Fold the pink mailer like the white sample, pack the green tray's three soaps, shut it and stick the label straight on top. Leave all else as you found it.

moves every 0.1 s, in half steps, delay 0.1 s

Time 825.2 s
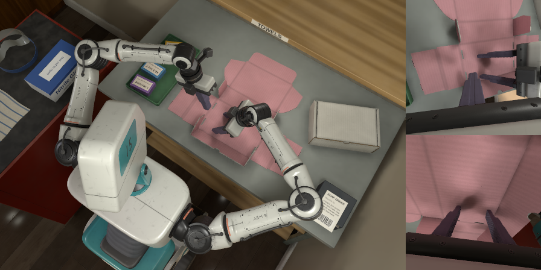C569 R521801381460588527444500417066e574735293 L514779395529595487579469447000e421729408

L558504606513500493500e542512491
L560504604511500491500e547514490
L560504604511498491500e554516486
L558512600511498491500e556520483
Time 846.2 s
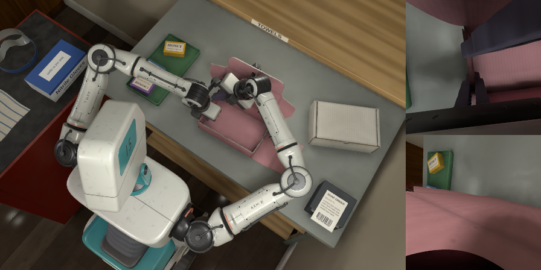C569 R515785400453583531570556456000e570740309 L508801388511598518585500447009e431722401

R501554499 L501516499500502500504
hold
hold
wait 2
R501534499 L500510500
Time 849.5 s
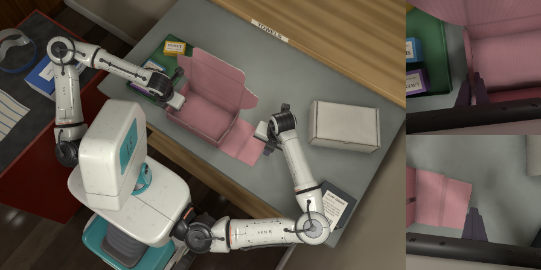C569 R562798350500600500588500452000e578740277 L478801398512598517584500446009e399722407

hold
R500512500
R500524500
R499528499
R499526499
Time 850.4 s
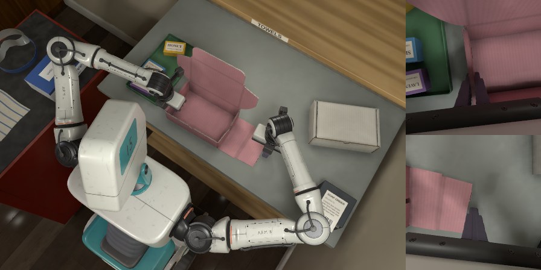C569 R561803351501600500588499452000e579741278 L478801398512598517584500446009e399722407

R490504507514500494500
R492502506525500486500
R494502503530500481500
R493500504530500484500
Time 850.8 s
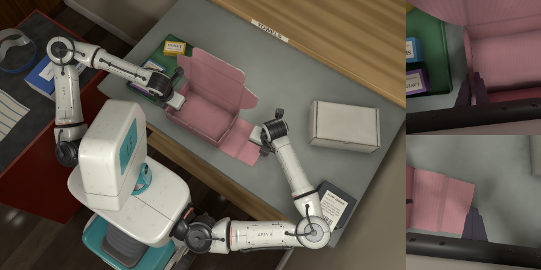C569 R561802351509599512588498452000e579743271 L478801398512598517584500446009e399722407

R493500504521506493500e497506466
R493498504510514501500
R494492506503518506500
R496486504503516508500
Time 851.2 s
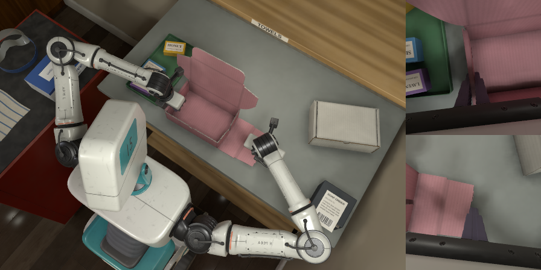C569 R560802351516596523584499445000e578743267 L478801398511598517584500446009e399722407

R493476504506506514500
R489464509507496521500
R483452514504490530500 L504504499
R475444517502488535500 L504504499500500500500
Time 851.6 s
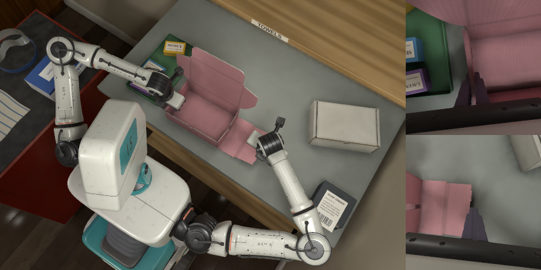C569 R559795352505597525581511443000e578744265 L477801398511598518584500446009e399722407

R468442521502488538500
R461444526502490538500
R453448530500492537500
R451456533500492534531e499484533
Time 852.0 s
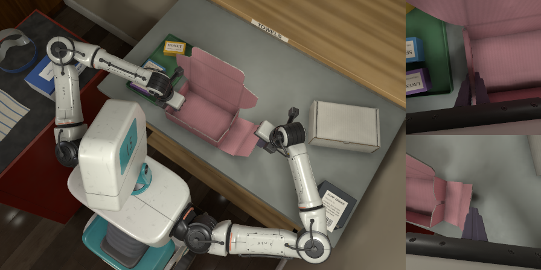C569 R552783356477594525580533449000e578742270 L477801398511598518584500447009e399722407

R456472530506496531500
R463490526511498528540
R468508521513500524540
R466516523514500520540
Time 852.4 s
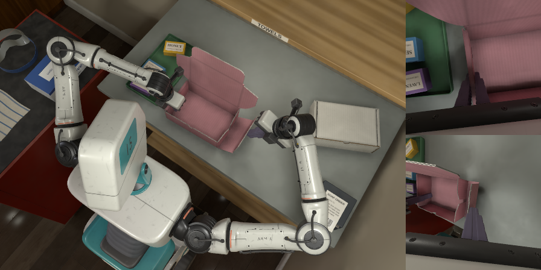C569 R544779362456586528572552453010e579743271 L477801398511598518585500447009e399722407

R465520524511500517540
R463522523509500514538
R460520523507500510500
R459518521504500507490
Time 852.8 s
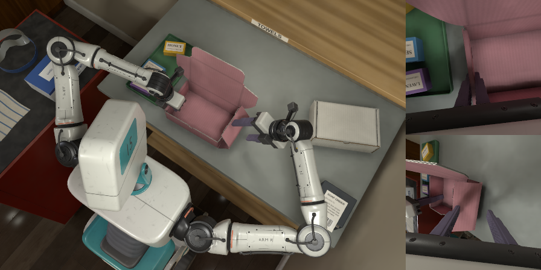C569 R536783367447577534565563458078e580747271 L478801398511598518584500446009e399722407

R458516517500498500500
R463514511497498494479e497482523
R473508504497500489500e496478516
R482506499500500486500
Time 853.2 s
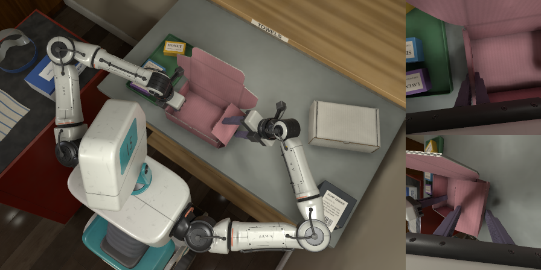C569 R528786370447578534566563458057e579745275 L478801398511598518584500446009e399722407

R490504496501500490500
hold
R500502500
hold
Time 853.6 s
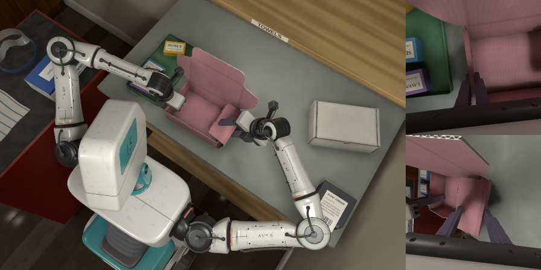C569 R526786369452580535569559458057e579744275 L478801398511598518584500446009e399722407

R499502501497500497494
R486502500493500484500
R473504502489502472500
R477512500490502465500
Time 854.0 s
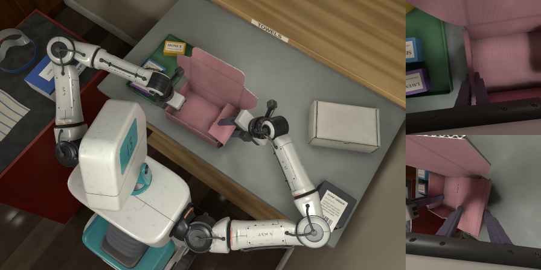C569 R524786370458585532573552456054e578739280 L478801398511598518584500446009e399722407

R487522496493502465494
R494526494494504466500
R497528494491504466494e476454538
R500528497490504465500
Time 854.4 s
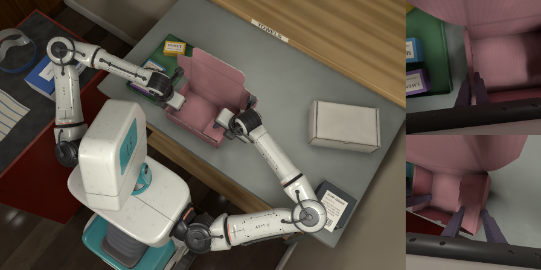C569 R521790369483594528583529452041e573730288 L478801398511598517584500446009e399722407

R499536499489506466497
R500538500487506470500
R499538501486504477500
R500532503490502487500
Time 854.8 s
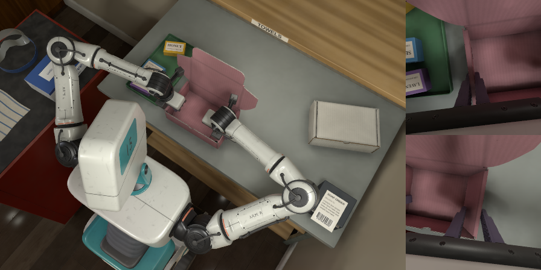C569 R521796368508598521584504447038e566722301 L478801398511598517584500446009e399722407

R499526501 L503504500500498500515
R499518501500500503500
hold
hold
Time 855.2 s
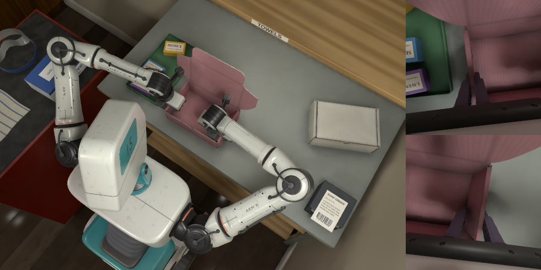C569 R522800368512598518584500446038e565723303 L477801398511598518584500446019e399722407

R499502501499500501494
hold
R501502501 L506500500
R503502500501498501494 L504480499
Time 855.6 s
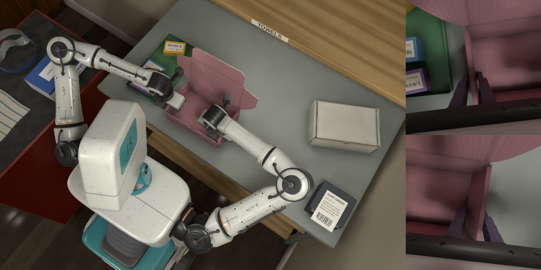C569 R522800368512598517584500445033e565723303 L478801398511598518584500446024e399722407

R506502497 L503452500
R508502494500500500494 L503424500
R510502493 L508414500499500499494
R511502491497500497494 L535428493490502493500e508482489
